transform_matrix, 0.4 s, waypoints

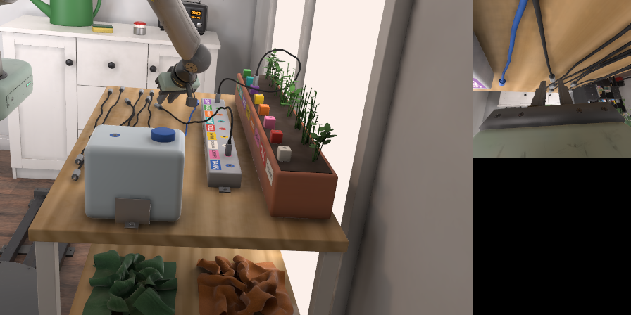R 501 202 41, -35 62 -70, -87 -49 0, 23. Base. Camera 540 -1276 470, 12 92 -37, 99 -9 10
matrix: 0.341 -0.873 -0.349 0.501 -0.609 -0.488 0.625 0.202 -0.716 -0.001 -0.698 0.041; gripper: 0.023
base: 0.000 0.000 0.000

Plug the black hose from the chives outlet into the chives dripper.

matrix: 0.340 -0.877 -0.339 0.483 -0.623 -0.480 0.617 0.233 -0.704 0.001 -0.710 0.015
